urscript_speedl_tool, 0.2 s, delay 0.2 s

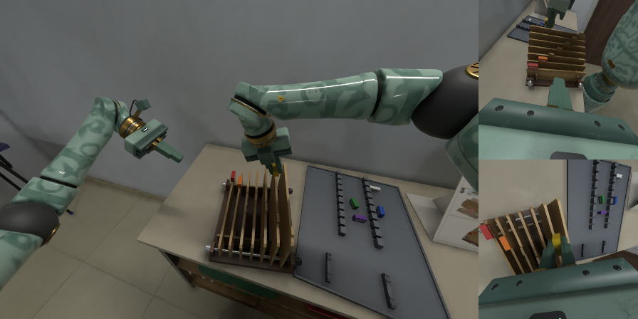R 102 330 327, 39 92 8, 92 -37 -15, 12. L -174 311 354, 82 50 -27, -31 -1 -95, 0. Base. Head 0 42. Camera 1320, 0 67 74, 100 0 0

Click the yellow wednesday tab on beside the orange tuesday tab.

speedl(in_tool([-0.040, -0.147, 0.047, 0.00, 0.00, 0.00]), a=5) # right
rq_move(255) # right
speedl(in_tool([0.000, 0.000, 0.000, 0.00, 0.00, 0.00]), a=5) # left
rq_move(255) # left
set_base([0.000, 0.000, 0.00])
set_head([0.00, 0.00])
